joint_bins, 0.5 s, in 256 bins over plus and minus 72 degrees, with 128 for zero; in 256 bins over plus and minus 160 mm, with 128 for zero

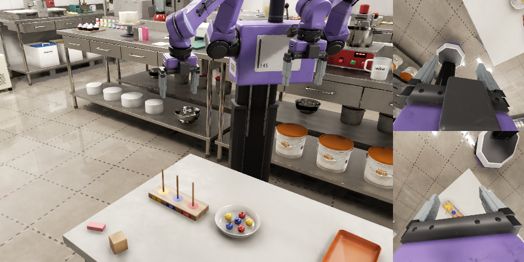R joints 153 -12 -40 105 42 -82 -35, 398 -437 276, -19 -4 -98, -25 97 1, 94. L joints 144 -10 45 71 8 -91 75, 482 -66 320, 0 0 -100, 0 -100 0, 94. Torso joints 748. Camera 1368 -522 595, -89 13 -43, 14 99 1

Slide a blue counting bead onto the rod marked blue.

110 136 169 108 86 120 125 255 128 128 128 128 128 128 128 255 128
